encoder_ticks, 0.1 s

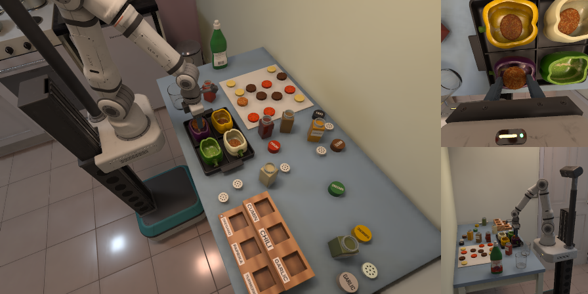R joints 31 4 140 0 36 -29, 326 -162 97, 0 0 -100, -3 -100 0, 52. Torso joints 605. Base. Camera 195 -772 787, 19 53 -83, 90 -43 -7
2403,2096,3641,2046,2457,1717,52,605,0,0,2048

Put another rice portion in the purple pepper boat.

2405,2155,3665,2045,2373,1714,50,605,0,0,2048
